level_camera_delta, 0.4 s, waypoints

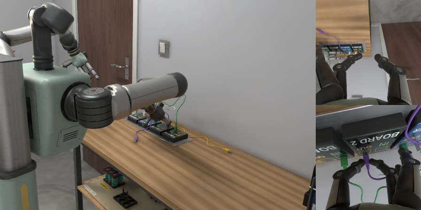R 67 586 1544, 52 64 56, -64 -14 75, 9, tips 0 -17 144, 23 77 145, 0 9 146, -23 78 145. L -359 387 1639, 37 90 23, -52 0 85, 29, tips 0 24 145, 23 -103 129, 0 -23 147, -23 -103 129. Base. Camera 1427, 1 30 95, 100 -4 0

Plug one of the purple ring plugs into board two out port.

R500504500500500500491t500536478i500499501m500453459r500499500 L500500500500500500501t500499500i500500500m500501500r500499500 B500500500
